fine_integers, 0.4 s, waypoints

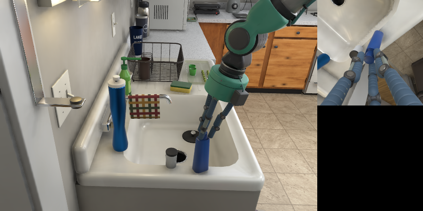R 352 556 147, 7 22 -97, -4 -97 -23, 25. Camera -322 686 603, 88 1 -48, 2 -100 2
35226,55648,14696,-29134,756,-917,2502

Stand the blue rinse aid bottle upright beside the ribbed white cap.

35229,55660,14790,-29121,784,-1027,5206
